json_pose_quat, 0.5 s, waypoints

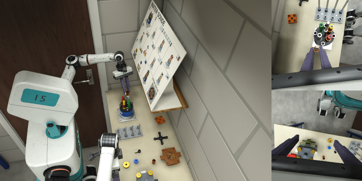R 295 -195 262, 0 0 -100, 0 100 0, 128. L 488 383 167, 9 -33 -94, -97 -26 -1, 20. Base. Camera 280 -642 1254, 18 67 -72, 97 -25 1
{"right": {"position": [0.295, -0.195, 0.262], "rotation": [0.000, 0.000, -1.000, -0.001], "gripper": 0.128}, "left": {"position": [0.488, 0.383, 0.167], "rotation": [0.104, 0.780, -0.600, 0.141], "gripper": 0.020}, "base": [0.000, 0.000, 0.000]}

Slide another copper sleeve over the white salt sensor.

{"right": {"rotation": [0.000, 0.000, -1.000, 0.000]}, "left": {"position": [0.483, 0.336, 0.216], "rotation": [0.121, 0.714, -0.678, 0.123], "gripper": 0.000}}
